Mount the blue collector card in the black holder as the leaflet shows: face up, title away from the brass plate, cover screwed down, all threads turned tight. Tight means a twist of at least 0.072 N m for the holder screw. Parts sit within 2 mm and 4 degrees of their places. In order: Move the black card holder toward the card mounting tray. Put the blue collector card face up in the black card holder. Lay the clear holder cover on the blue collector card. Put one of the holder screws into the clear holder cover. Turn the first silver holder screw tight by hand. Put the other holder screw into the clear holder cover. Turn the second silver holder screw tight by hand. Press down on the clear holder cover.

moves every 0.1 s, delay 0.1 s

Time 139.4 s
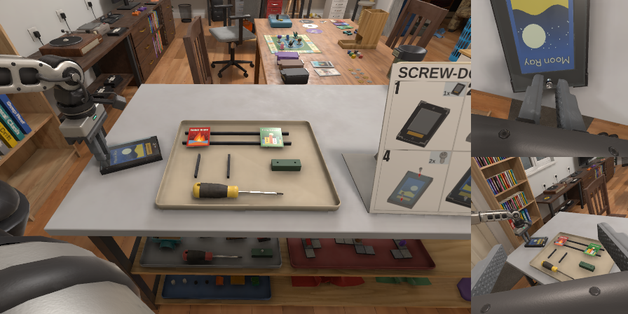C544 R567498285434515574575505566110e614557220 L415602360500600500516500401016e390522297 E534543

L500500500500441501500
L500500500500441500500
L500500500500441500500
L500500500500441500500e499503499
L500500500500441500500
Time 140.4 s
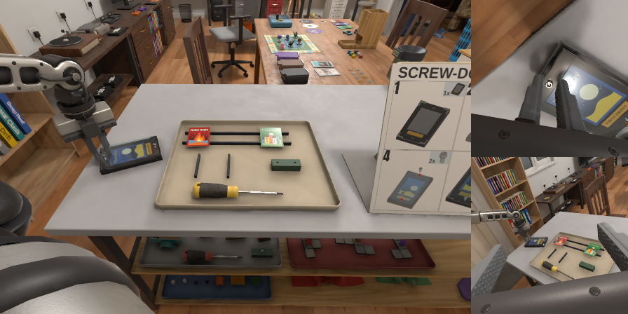C544 R567498285434515574575505566110e614557220 L415602360500600500578500563016e391521297 E534543

L500500500500441500500
L500500500500441500500
L500499500500441500500e499502499
L500500500500441500500
L500500500500445500484
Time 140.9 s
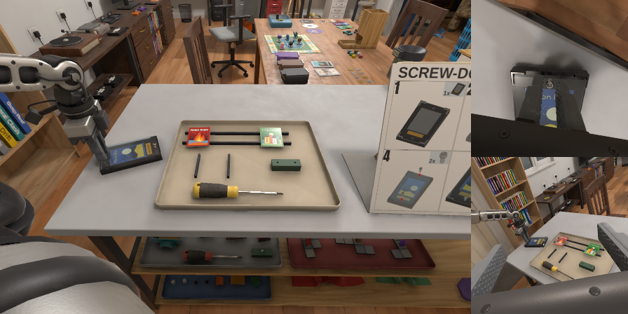C544 R567498285434515574575506566110e614557220 L415602360500600500469500595016e391521297 E534543

L500500500500465500500
L500500500500487500500
hold
hold
hold
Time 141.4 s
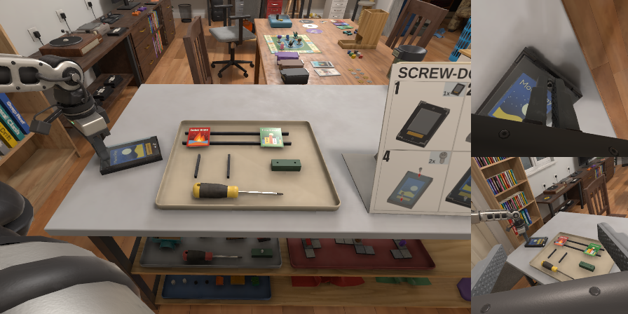C544 R567498285434515574575505566110e614557220 L415602360500600500425500566007e391521297 E534543

L500500500500523500500
L500500500500546500500
L500500500500554500500
L500500500500555500500
L500500500500555500500
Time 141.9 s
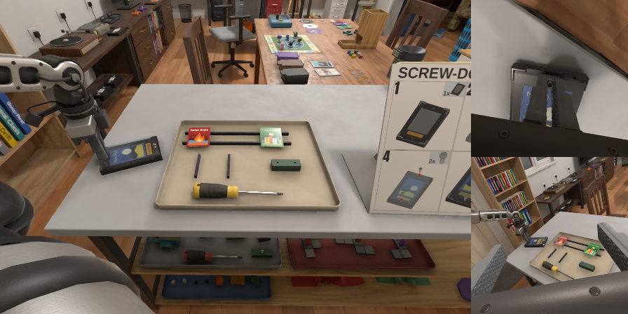C544 R567498285434515574575505566110e614557220 L415602360500600500478500598007e391520297 E534543

L500500500500555500500
L500500500500555500500e499504499
L500500500500555500500
L500500500500555500500
L500500500500556500500
